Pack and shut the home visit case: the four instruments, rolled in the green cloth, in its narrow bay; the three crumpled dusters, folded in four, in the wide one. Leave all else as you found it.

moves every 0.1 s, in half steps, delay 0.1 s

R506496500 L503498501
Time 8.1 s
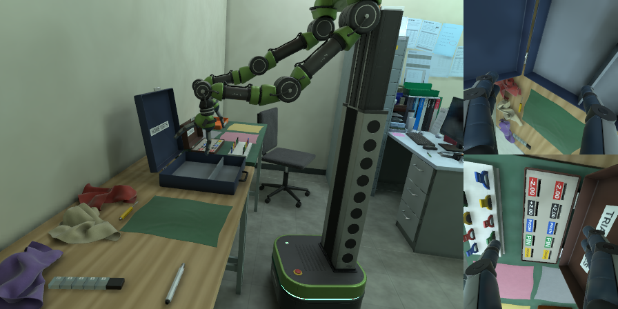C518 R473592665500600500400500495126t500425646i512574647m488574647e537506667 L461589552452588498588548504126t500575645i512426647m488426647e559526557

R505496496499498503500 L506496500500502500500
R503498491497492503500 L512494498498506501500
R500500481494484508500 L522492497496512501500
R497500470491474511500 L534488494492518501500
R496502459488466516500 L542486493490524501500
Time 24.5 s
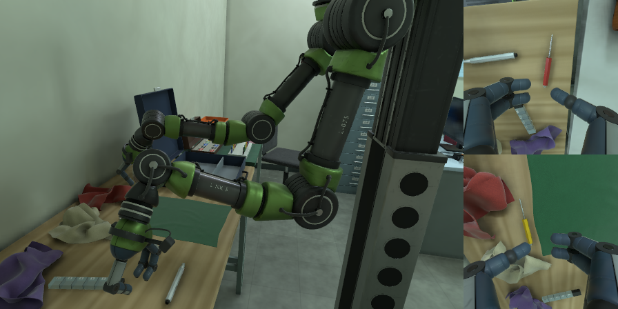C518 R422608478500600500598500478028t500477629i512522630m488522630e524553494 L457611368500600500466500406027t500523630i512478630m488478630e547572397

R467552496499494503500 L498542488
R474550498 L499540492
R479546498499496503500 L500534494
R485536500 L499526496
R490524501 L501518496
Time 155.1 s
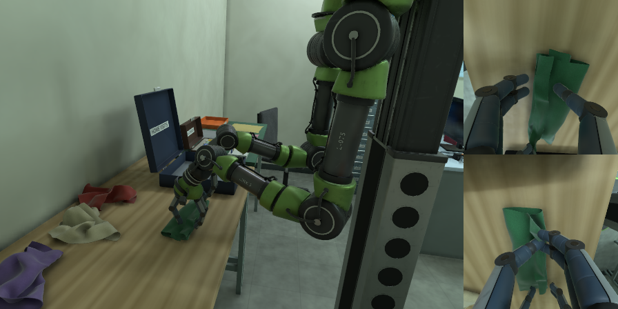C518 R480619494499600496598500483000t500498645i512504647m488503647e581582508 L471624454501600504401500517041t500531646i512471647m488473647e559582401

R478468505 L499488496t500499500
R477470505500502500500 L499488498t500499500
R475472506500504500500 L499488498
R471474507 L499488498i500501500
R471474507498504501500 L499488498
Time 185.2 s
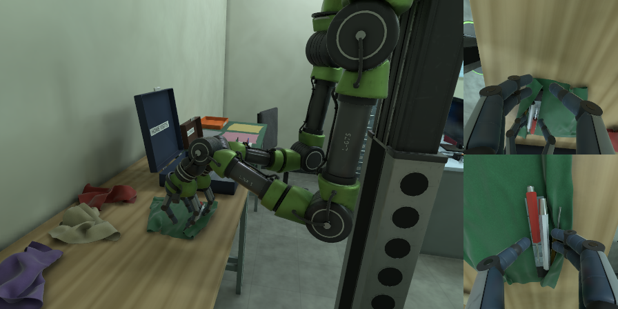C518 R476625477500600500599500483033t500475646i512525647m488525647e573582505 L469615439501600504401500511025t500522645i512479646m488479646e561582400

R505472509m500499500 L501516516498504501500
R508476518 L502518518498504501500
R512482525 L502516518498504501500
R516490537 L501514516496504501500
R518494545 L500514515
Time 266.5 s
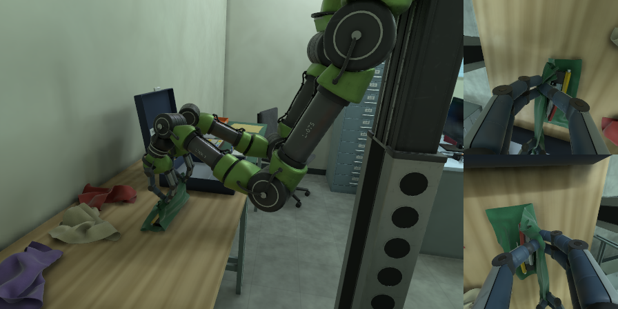C518 R459606499521598495596478484000t500494645i512505645m488504646e546575505 L452606458522598497404522517000t500506645i512494646m488494646e529574417

R456516508 L456518508
R458522507 L458522507
R462526506 L462526506
R464530505 L464530505
R466534506 L466534505
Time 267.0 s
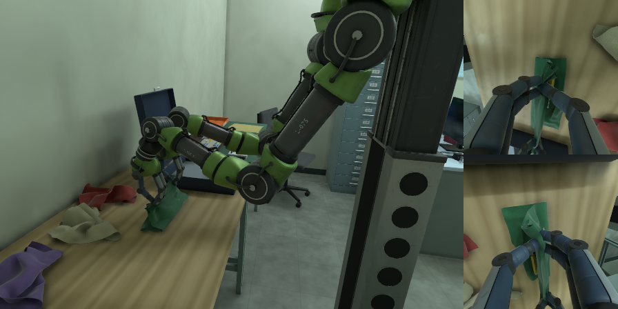C518 R449611501521598495596478484000t500494645i512505645m488504646e538571505 L442611460522598497404522517000t500506645i512494646m488494646e522570420

R468536506 L468536504
R472538505 L471538503
R474540504 L474540504
R480544504 L480542502
R482544504 L482544502
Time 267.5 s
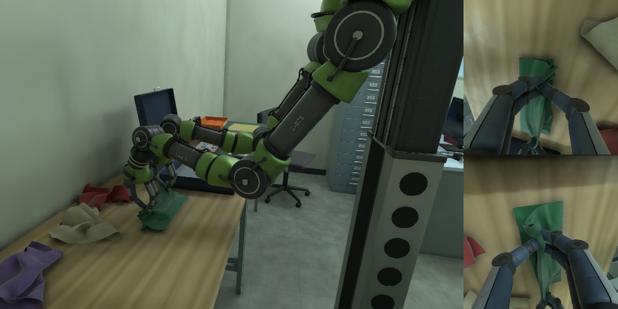C518 R443618502521598495596478484000t500494645i512505645m488504646e534569506 L436618461522598497404522517000t500506645i512494646m488494646e518568421

R486542502 L485540500
R488536502 L488538502
R490528503 L492528501
R494518502 L494520502
R498510501
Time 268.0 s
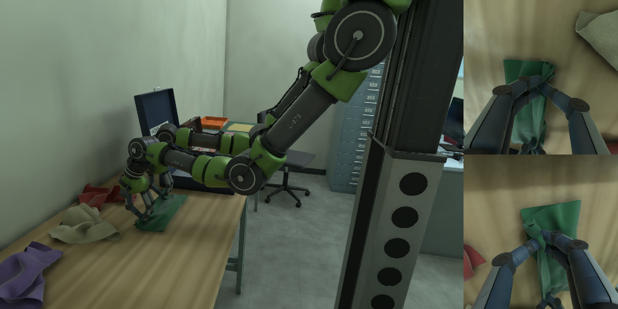C518 R439626503521598495596478484000t500494645i512505645m488504646e531568506 L432626462522598497404522517000t500506645i512494646m488494646e515566422

hold
hold
hold
hold
hold
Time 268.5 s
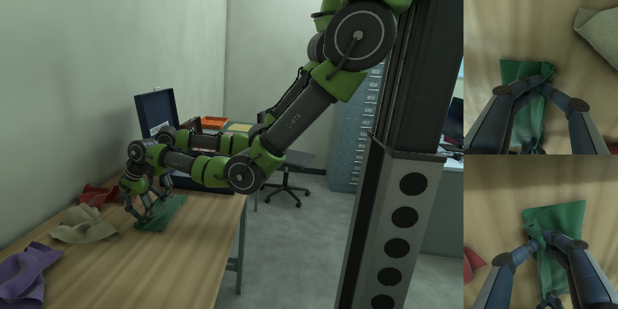C518 R439627503521598495596479484000t500494645i512505645m488504646e531568506 L432627462521598497404522517000t500506645i512494646m488494646e515566422

Rt500522486i500484492m500483491 Lt500478485i500517490m500518490
Rt500505495i500498497m500498497 Lt500495495i500503497m500504497
Rt500490500i500510501m500511500 Lt500510500i500491500m500491500
Rt500487501i500513501m500514501 Lt500513501i500488501m500488501
Rt500485502i500515502m500515502 Lt500514502i500487502m500486501
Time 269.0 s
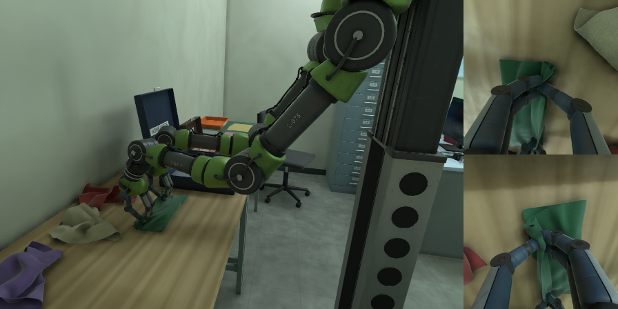C518 R439627503521598495596479484000t500493644i512506645m488506645e531568506 L432627462521598497404522517000t500508644i512493645m488493645e515566422

Rt500492501i500508501m500508501 Lt500508501i500493501m500492501
Ri500503500m500503500 Lt500502500m500497500
Rt500501500
Ri500499500m500499500 Lt500499500i500501500m500501500
hold
hold
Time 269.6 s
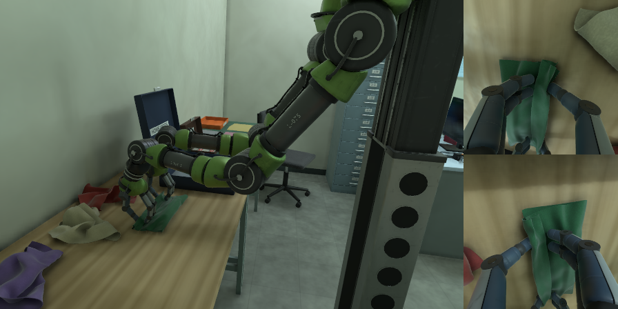C518 R439627503521598495596479484020t500481645i512518646m488518647e531568506 L432627462521598497404522517020t500519645i512482647m488482647e515566422

hold
R502494499t500497500i500503500m500503500 L502494499t500503500i500497500m500497500
R502488499t500495500i500505500m500505500 L502490499501500502500t500505500i500495500m500495500
R502478499499500503500 L504480499501500504500
R504468499497500505500 L506470498504498505500
R509460495498502507500 L511462501504498507500
R516456491497502509500 L517458501506498506500
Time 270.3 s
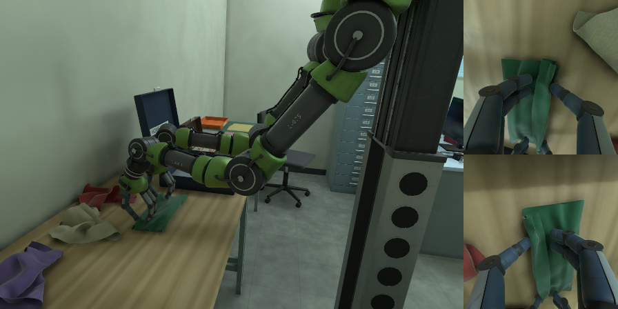C518 R439625503520598495597480484029t500476645i512523647m488522647e532568506 L432625462520598498403520517029t500524645i512478647m488478647e516567422

R523458486497502511500 L527460504505500509500
R530462482497500511500 L533462506507500510500
R534466476497500511500 L543468509507500510500
R538470473497500511500 L545468511507500510500
R538474475497500511500 L543472511507500510500
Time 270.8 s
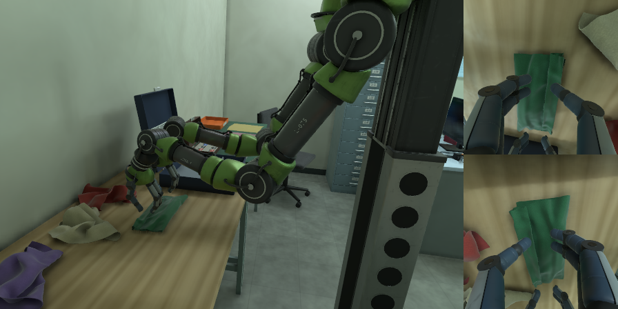C518 R443617500512599493598487483030t500476645i512523647m488523647e539572506 L437617463514599503402513517030t500524645i512477647m488477647e523571419

R533476479497500511500 L538476509505500509500
R526480483497500509500 L529482505504500507500
R517486488 L520486504504500505500
R510492493
L507496502
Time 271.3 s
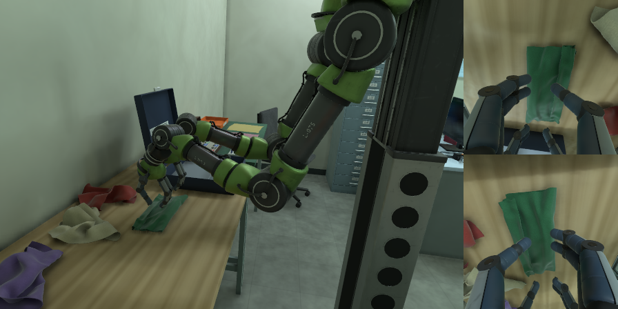C518 R449613496505599491598494483030t500476645i512523647m488523647e547576505 L443613465508599507402506517030t500524645i512477647m488477647e530575417

hold
hold
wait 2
R504502499501500502500t500491500i500508500m500508500 L504502499t500508500i500491500m500492500
R504506499t500484500i500516500m500516500 L504506501t500516500i500484500m500484500
R508512498499500504500 L506512500501500502500
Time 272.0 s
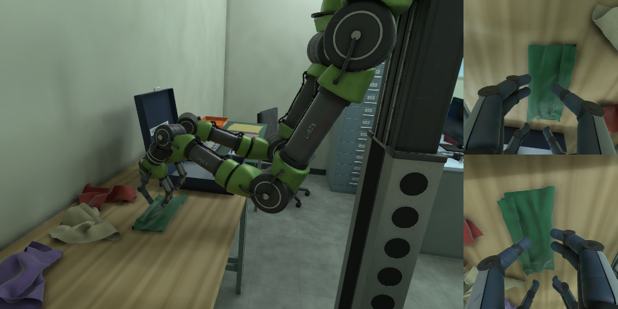C518 R449612495505599491598494483036t500472646i512526647m488526647e548576505 L444613465507599507402506517036t500527646i512474647m488474647e531575416

R510518497 L507518502501500504500i500490500
R513524496499500504500 L509524503502500506500
R515528495500500506500 L510528505504500507500
R515532495500500506500 L511532503
R513534494498500507500 L511534503504500505500
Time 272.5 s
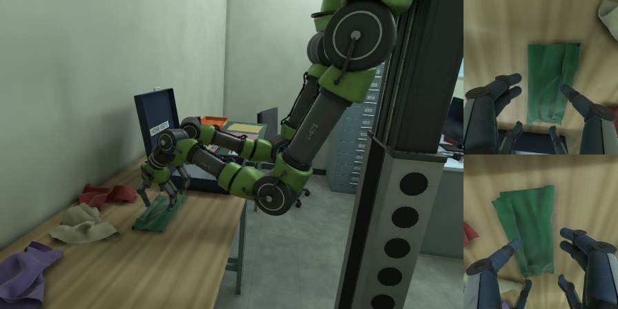C518 R451617495502600490599497483061t500460645i512539646m488538647e553578505 L445617466504600509402503517061t500540645i512462647m488462647e535577415

R511536494 L509534501
R509534495 L507534502
R506536498 L504536501501500502500
R504534499 L504536501
R504532499 L502532499
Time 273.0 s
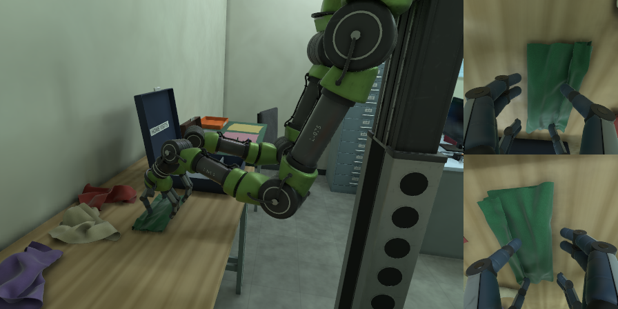C518 R452623494499599490599499483061t500460645i512539646m488539647e555578505 L447624466503599510402501517061t500540645i512461647m488461647e537577414

R504528499 L502528499
R502522499 L502520499
R502514499 L502514499
R502508499 L502508499
hold
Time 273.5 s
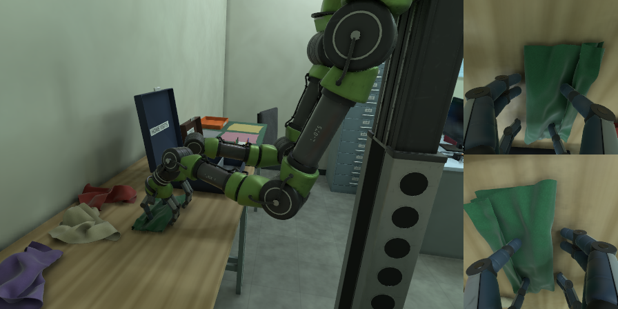C518 R452629494499599490599499483061t500460645i512539646m488539647e556579505 L447629466502599510402501517061t500540645i512461647m488461647e537578414

hold
hold
hold
hold
hold
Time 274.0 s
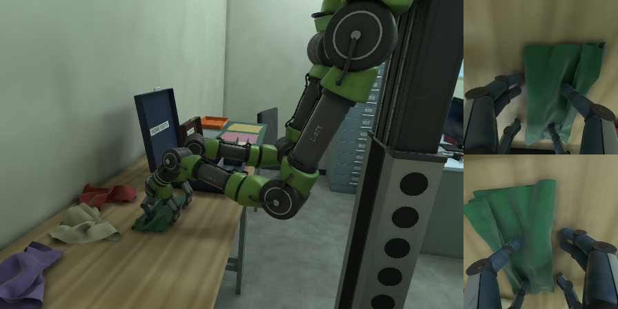C518 R453630494499599490599499483061t500460645i512539646m488539647e556579505 L447630466502599510402501517061t500540645i512461647m488461647e537577414

hold
hold
Li500499500
hold
hold
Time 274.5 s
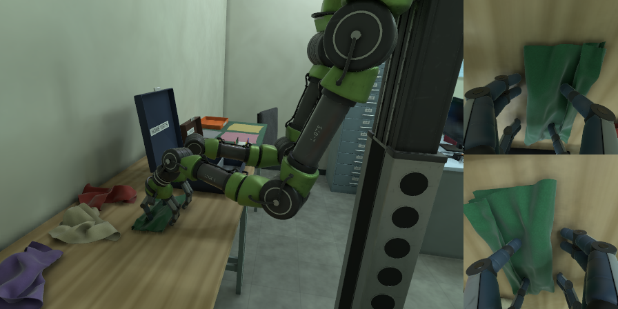C518 R453630494499599490599499483061t500460645i512539646m488539647e556579505 L447630466502599510402501517061t500540645i512461647m488461647e537577414

hold
Lt500501500
hold
hold
hold
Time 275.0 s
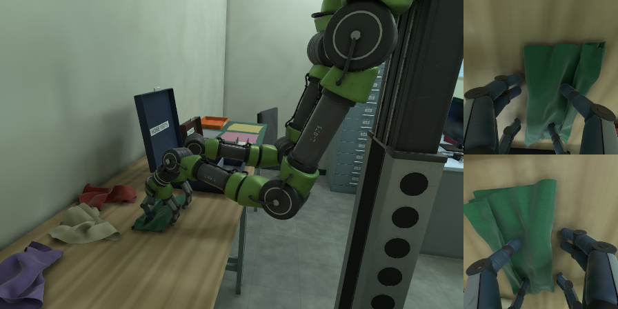C518 R453630494499599490599499483061t500460645i512539646m488539647e556579505 L447630466502599510402501517061t500540645i512461646m488461647e537577414

hold
Rt500503500i500498500m500497500 Lt500498500i500502500m500503500
Rt500505500i500495500m500495500 Lt500495500i500505500m500505500
hold
Rt500505500i500495500m500495500 Lt500495500m500505500
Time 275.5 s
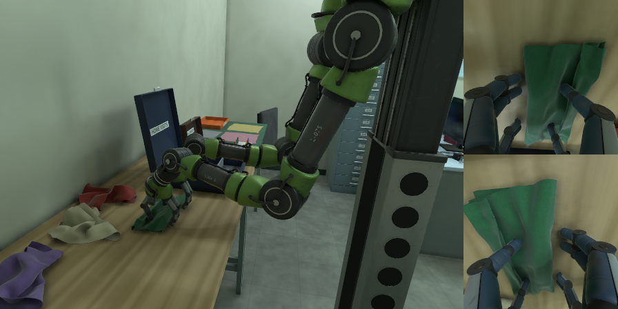C518 R453630494499599490599499483058t500462645i512537647m488537647e556579505 L447630466502599510402501517059t500539645i512461646m488463647e537577414

Rt500505500i500495500m500495500 Lt500495500i500505500m500505500
Rt500505500i500495500m500495500 Lt500495500i500505500m500505500
Rt500505500i500495500m500495500 Lt500495500i500505500m500505500
Rt500505500i500495500m500495500 Lt500495500i500505500m500505500
Rt500505500i500495500m500495500 Lt500495500i500505500m500505500
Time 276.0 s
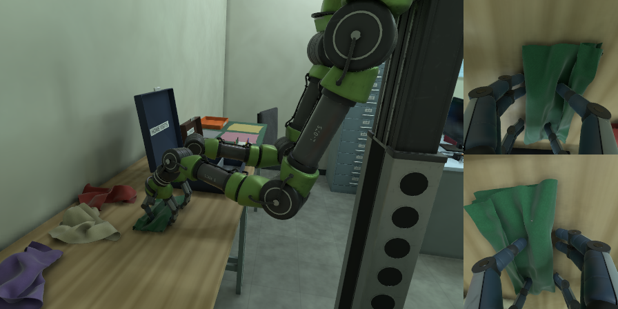C518 R452630494499599490599499483044t500469646i512530647m488530647e556579505 L447630466502599510402501517047t500533645i512467646m488470647e537577414

Rt500505500i500495500m500495500 Lt500495500i500505500m500505500
Rt500505500i500495500m500495500 Lt500495500i500505500m500506500
Rt500505500i500495500m500495500 Lt500495500i500505500
Rt500505500i500495500m500495500 Lt500499500i500505500m500507499
Rt500505500i500495500m500495500 Li500505500m500502499
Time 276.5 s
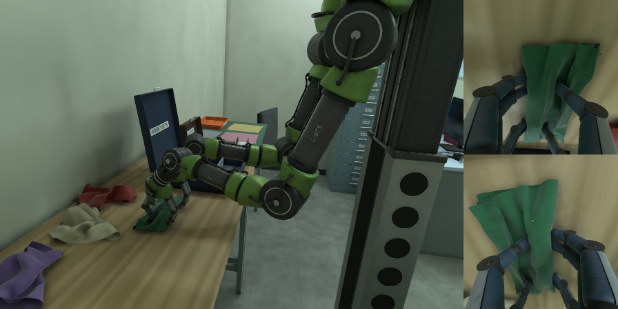C518 R452630494499599490599499483030t500476646i512523647m488523647e556579505 L446630466502599510402500517041t500530646i512471647m488472648e537578414

Rt500506500i500495500m500495500 Li500506500
Rt500504500i500494500m500494500
Rt500501499m500493499 Li500506499
Ri500493499m500492499 Li500507499
Rt500502499i500492499m500492499 Lt500498499
Ri500492499m500492499
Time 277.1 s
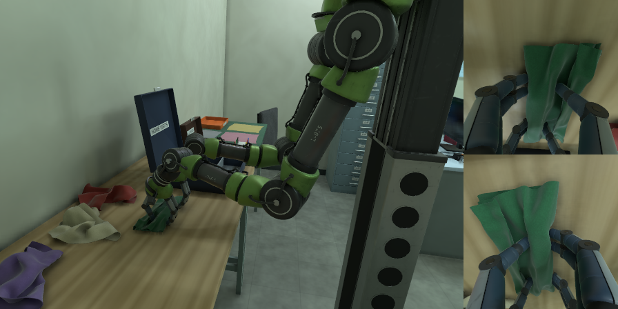C518 R453629494499599490599499483027t500475646i512520648m488520648e556579505 L447630466502599510402501517041t500532646i512473647m488473647e537577414

Rt500502499m500491499
Ri500492499m500496498 Lt500499500
Ri500492499
Rt500503499i500492499 Lt500496499i500505499m500503499
Rt500502499i500491498 Lt500490498i500508498m500507499
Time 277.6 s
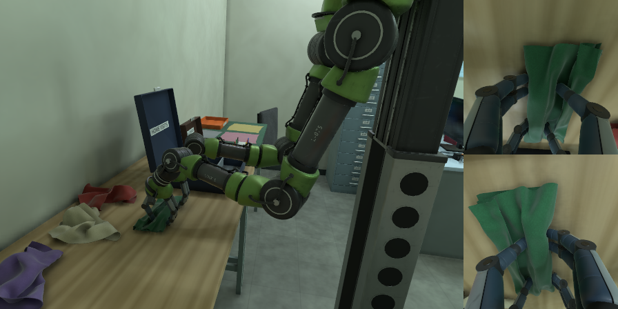C518 R453629494499599490599499483027t500473646i512517648m488517648e556579505 L447630466502599510401501517042t500533646i512473647m488474647e537577414

Ri500490498m500498499 Lt500485496i500512496m500510497
hold
Rt500507498i500493497m500496499
Rt500512497i500489496m500493498 Li500512497
Rt500517495i500486494m500489496 Lm500510498
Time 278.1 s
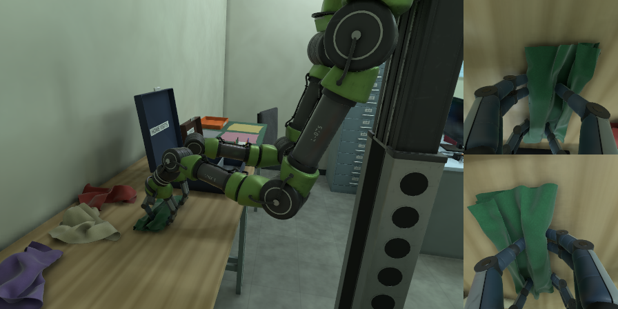C518 R453629494500599490599499483027t500471646i512515648m488516647e556579505 L446629466502599510401500517039t500530645i512473647m488475646e537577414

hold
hold
hold
hold
hold
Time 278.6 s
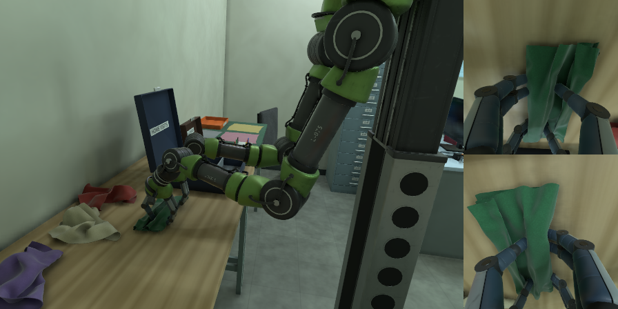C518 R453629494499599490599499483025t500473645i512515648m488515646e556579505 L446629466502599510401500517039t500530645i512473647m488475646e537578414

hold
hold
hold
hold
hold
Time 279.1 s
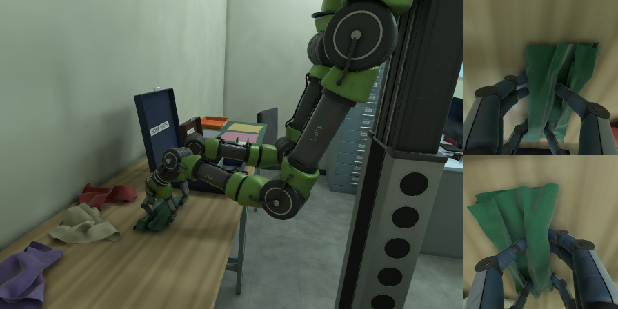C518 R453629494499599490599499483025t500473645i512515648m488515646e556579505 L446629466502599510401500517037t500530644i512474647m488476646e537578414

Li500512497
Lt500490498
Lt500492499i500509498m500508498
Lt500495501i500506499m500505499
Rt500515496 Lt500500502i500503500m500501500
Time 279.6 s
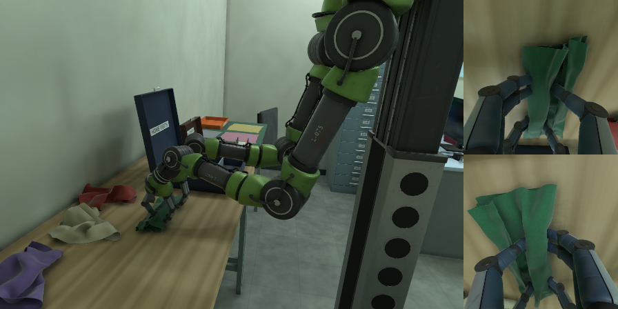C518 R453629494499599490599499483025t500473645i512515648m488514646e556579505 L446628467500599511402498517027t500524642i512479646m488480646e537577414

Lt500499502m500501500
R500500500501500502500
hold
Li500504499m500502499
Lt500497500m500502500
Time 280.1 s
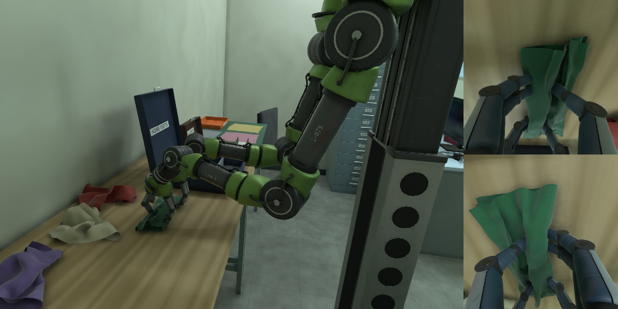C518 R453629494499599490599499483025t500473645i512515648m488514646e556579505 L446628467500599511402498517028t500525644i512479646m488480646e537577414

hold
hold
hold
hold
hold
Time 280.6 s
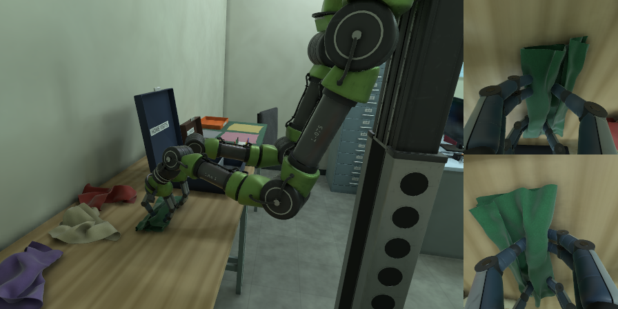C518 R453629494499599490599499483025t500473645i512515648m488514646e556579505 L446628467500599511402498517027t500525644i512479646m488481646e537577414

hold
hold
hold
hold
hold
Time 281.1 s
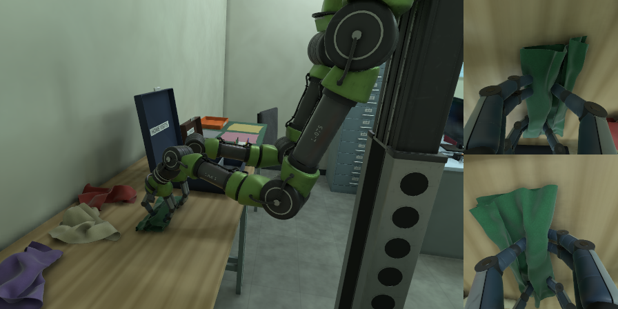C518 R453629494499599490599499483025t500473645i512515648m488514646e556579505 L446628467500599511402498517026t500524644i512480646m488482646e537577414

hold
hold
hold
L500500500500500500500
hold
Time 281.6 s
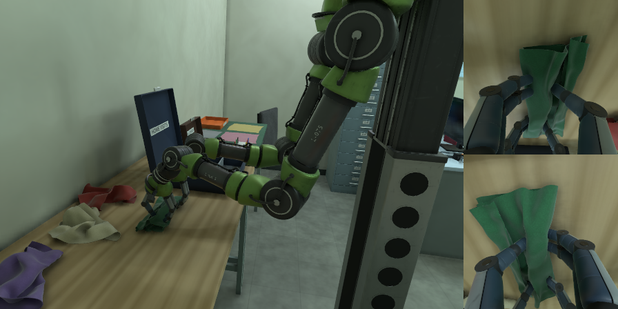C518 R453629494499599490599499483025t500473645i512515648m488515646e556579505 L446628467500599511402498517026t500524643i512480646m488482646e537577414

hold
Lt500497500i500504499m500501499
Lt500496500i500505499m500502499
Lm500503499
L502500499500500500500t500498500m500502500
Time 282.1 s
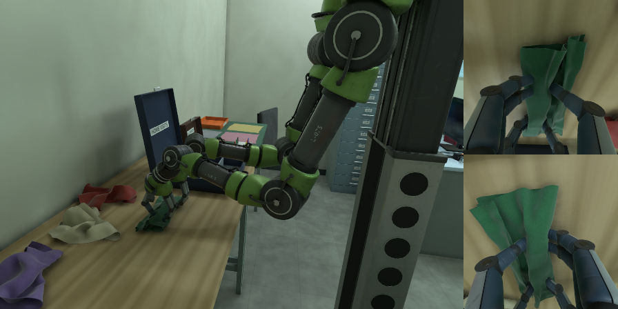C518 R452629494499599490599499483024t500473645i512515648m488515646e556579505 L445627467500599511402498517023t500522644i512481646m488483645e537578414

L502500499t500497500
Lt500496499i500505499m500502500
Lt500495499i500506499
L502500499500500500500t500498500i500504499m500501500
Li500505499
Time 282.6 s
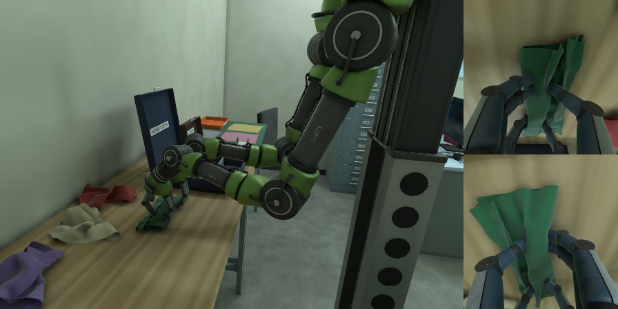C518 R452629494499599490599499483024t500473645i512515648m488515646e556579505 L445627467499599511402497517019t500520644i512481646m488485645e537578414

L502500499t500498500i500505499
Li500506499m500502500
Rt500514496m500491497 Lt500497500
Rt500511497i500492496m500496498 Lt500501500i500501499m500498500
Rt500504499i500503498m500506500 Lt500509501i500491500m500489501
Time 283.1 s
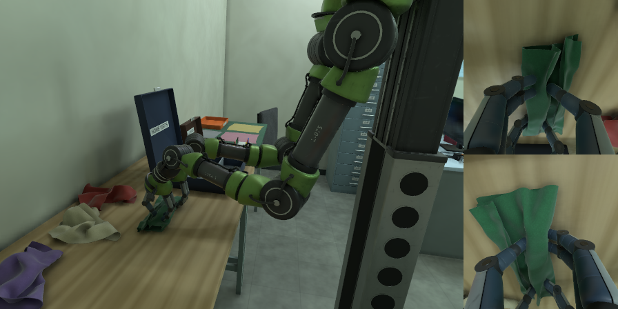C518 R452629494499599490599499483025t500473645i512515648m488514646e556579505 L445627467499599511402497517014t500517643i512485646m488487645e538578414

Rt500499500i500511499m500512500 Lt500514502i500485501m500484502
Ri500512499m500512500 Lt500514502m500486501
Rt500497501i500511500 Lt500511502
Ri500505500 Lt500508501i500496500
Rt500499500i500501500m500501500 Lt500505501
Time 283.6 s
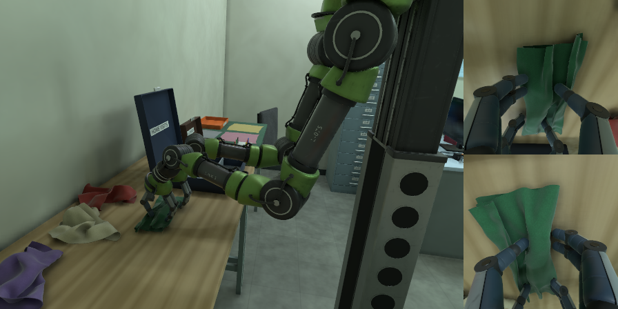C518 R452630494499599490599499483038t500472646i512527647m488527646e556579505 L445626467499599511402497517043t500532645i512471647m488471647e538578414

hold
Lt500501500i500501500m500501500
Lt500494498i500505499m500504499
Lt500488497i500508498m500508498
Lt500485497i500510498m500510498
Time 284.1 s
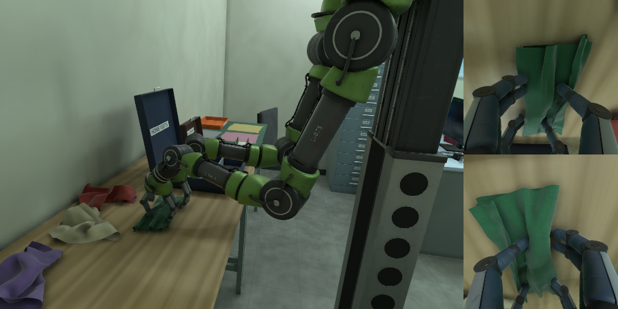C518 R452630494499599490599499483039t500472645i512528647m488527646e556579505 L445627467499599511402497517043t500533645i512472646m488472646e538578414

Lt500490498m500507499
Lt500496500i500504500
Lt500500501m500502501
Lt500502502m500500501
Li500500501
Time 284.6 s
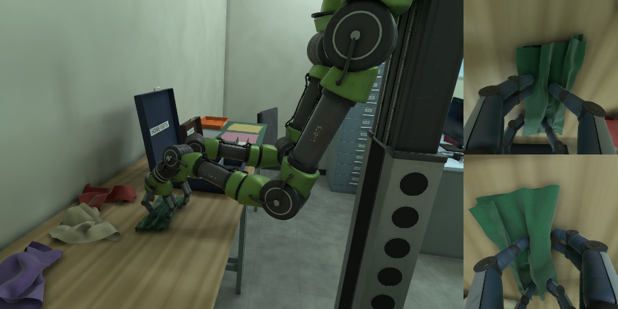C518 R452630494499599490599499483039t500472645i512528647m488527646e556579505 L445627467499599511402497517024t500522643i512480645m488480645e538578414

L502502499
R502494499 L508510498499500496500
R500486500 L511514494498500492500t500502501
R500474500 L511506494m500499501
R496466501 L505494494498498492500
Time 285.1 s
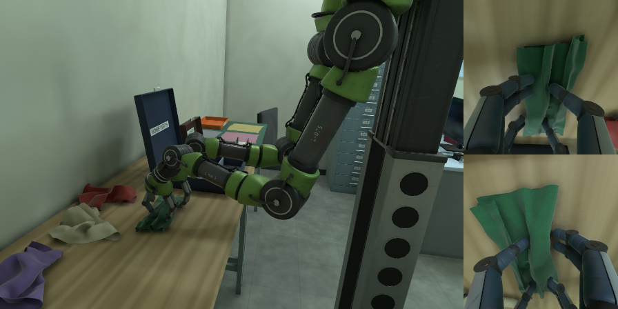C518 R452628494499599490599500483039t500472645i512528647m488527646e556579505 L446628466501599510402499517025t500523644i512481646m488480646e537577414

R491458505501500497500 L492472496498498494500
R482454510 L486466494
R473456515503500497500 L476466491496500495500t500504500i500493500m500494500
R466464519503500495500 L469470489494500495500t500507500i500490500m500491500
R466472519503500495500 L470476491
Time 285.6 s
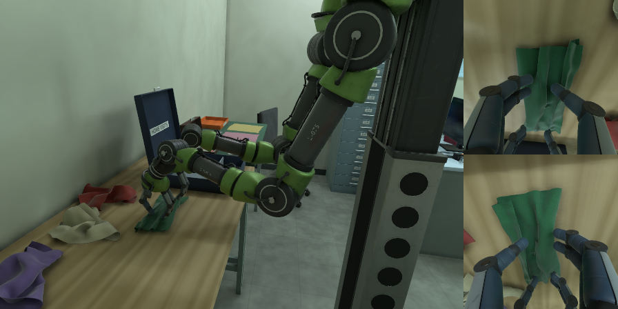C518 R448620496500600491599498483039t500472645i512528647m488527646e551577505 L443622465505600508401504516034t500527645i512476646m488475647e533576416

hold
hold
R500496500
L502496499
hold
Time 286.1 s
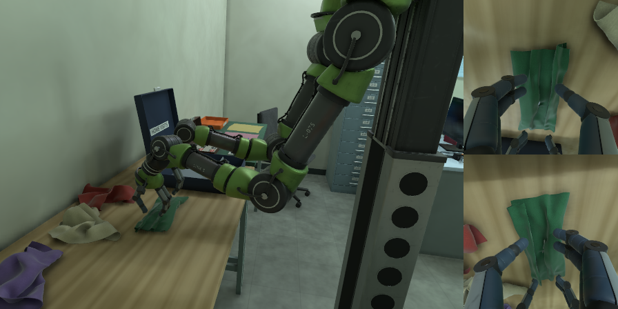C518 R445618498502600492599496483039t500472645i512528647m488527646e547576505 L441621464506600507401505516043t500531645i512471646m488470647e530575416

hold
R498500501t500505500i500495500m500496500 L497500499t500494500i500506500m500507500
R493502504 L495500497t500497500i500500501m500501500
R486504509502500499500i500495500m500496500 L488502495498500501500t500496499i500503500m500503499
R476508512504500499500t500504500i500495500m500496500 L479502494496500501500t500498500i500502500m500503500
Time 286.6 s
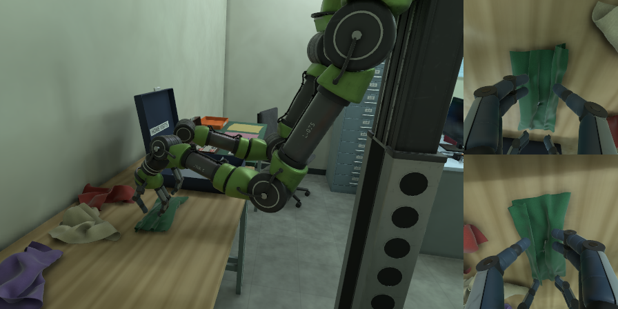C518 R445618498502600492599497483031t500475645i512524647m488524646e547575505 L440621464506600507401505516037t500528645i512473646m488473647e530575417

R469512514505500496500t500501500i500499500m500499500 L470504493t500496500i500505500m500505500
R463514516505500496500t500506498i500496499m500496499 L465506490494500500500t500497501
R466518517505500496500t500501500i500499500m500499500 L469510489t500496500i500504500m500504500
R471522515t500505499i500495499m500496500 L474514491494502500500t500496500i500505500m500504500
R483528512504500501500t500499501i500500501m500499501 L483520493t500497499i500502499m500502499
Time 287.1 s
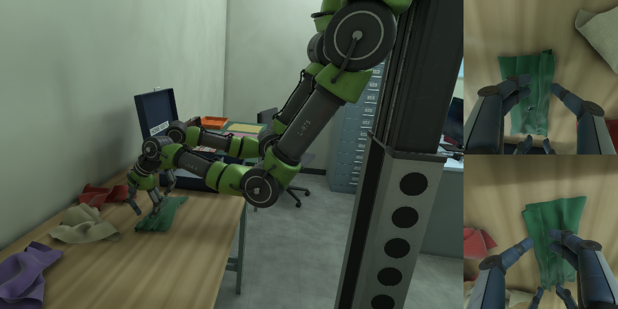C518 R438621501505600495598494483023t500480645i512520646m488521646e540572506 L434622462506600503401506516028t500523645i512478646m488478646e525572418

R490530507504500501500t500502500i500498500m500498500 L488524495t500493498i500506499m500506499
R495532506t500498501i500502501m500500501 L495526497499500503500t500499500i500501500m500501500
R497528503i500501500 L497526499499500503500t500495499i500504499m500504499
R499522503m500501500 L499520498t500501501i500500501m500500501
R501514502 L501516497498500501500t500496499i500504499m500503500
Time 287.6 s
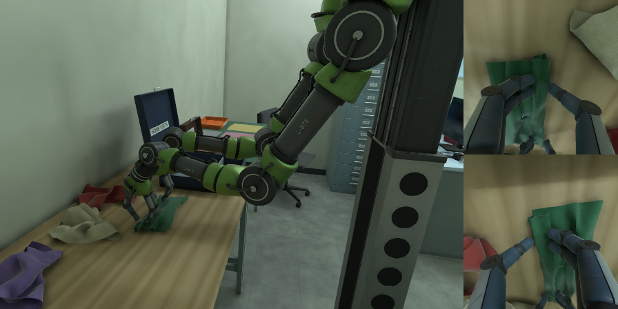C518 R436627503505600497598495483023t500480645i512519647m488520647e537571506 L431627462505600502402505517018t500518644i512482646m488483645e523571419

R500508500 Lt500492498i500506499m500504500
L503512497t500502501i500498500m500494503
Li500496501m500489505
Lm500489504
Lm500492503
